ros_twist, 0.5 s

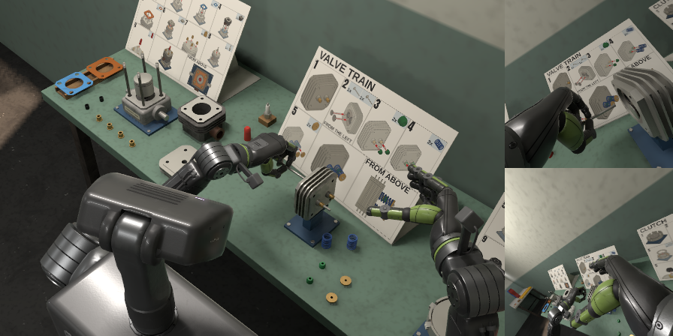R 424 -142 401, 3 97 -22, 100 -3 0, 96, tips 15 -12 123, 21 106 124, 4 106 125, -13 107 122, -28 104 102. L 588 195 110, 47 -21 -86, -86 8 -50, 0, tips 18 -37 106, 19 -52 108, 6 -45 65, -10 -42 58, -21 -42 52. Base. Camera -231 -403 1127, 53 46 -71, 65 -76 0

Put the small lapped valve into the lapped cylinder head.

right_twist: {linear: {x: 0.000, y: -0.001, z: 0.000}, angular: {x: 0.00, y: 0.00, z: 0.00}}
right_gripper: {position: 0.096}
right_thumb: {thumb_x: 0.000, thumb_y: 0.000, thumb_z: 0.000}
right_index: {index_x: 0.000, index_y: 0.000, index_z: 0.000}
right_middle: {middle_x: 0.000, middle_y: 0.000, middle_z: 0.000}
right_ring: {ring_x: 0.000, ring_y: 0.000, ring_z: 0.000}
right_little: {little_x: 0.000, little_y: 0.000, little_z: 0.000}
left_twist: {linear: {x: -0.003, y: -0.065, z: 0.000}, angular: {x: -0.01, y: -0.01, z: -0.01}}
left_gripper: {position: 0.000}
left_thumb: {thumb_x: 0.000, thumb_y: 0.000, thumb_z: 0.000}
left_index: {index_x: 0.000, index_y: 0.000, index_z: 0.000}
left_middle: {middle_x: 0.000, middle_y: 0.000, middle_z: 0.000}
left_ring: {ring_x: 0.000, ring_y: 0.000, ring_z: 0.000}
left_little: {little_x: 0.000, little_y: 0.000, little_z: 0.000}
cmd_vel: {linear: {x: 0.000, y: 0.000}, angular: {z: 0.000}}
